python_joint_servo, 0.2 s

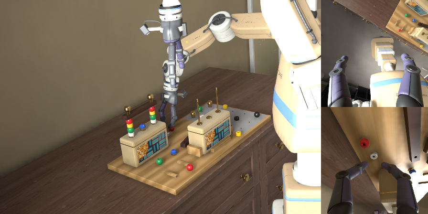R joints 93 30 -128 55 -43 24 -6, 544 -344 77, 19 18 -97, -68 73 0, 31, tips 0 -24 146, 0 24 146. L joints 162 0 -145 84 -49 76 -104, 375 164 474, 0 0 -100, 0 -100 0, 126, tips 0 75 146, 0 -74 147. Torso joints 550. Base. Camera 158 1274 858, 22 -89 -39, -97 -19 -12
right.servo_j([1.615, 0.519, -2.238, 0.963, -0.742, 0.415, -0.101])
right.gripper.move(0.031)
right.move_thumb(0.000, -0.024, 0.146)
right.move_index(0.000, 0.024, 0.146)
left.servo_j([2.828, -0.007, -2.525, 1.461, -0.848, 1.327, -1.810])
left.gripper.move(0.126)
left.move_thumb(0.000, 0.075, 0.146)
left.move_index(0.000, -0.074, 0.147)
torso.move(0.550)
base.move(0.000, 0.000, 0.000)

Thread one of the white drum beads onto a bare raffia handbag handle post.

right.servo_j([1.546, 0.486, -2.241, 0.883, -0.701, 0.426, -0.112])
right.gripper.move(0.032)
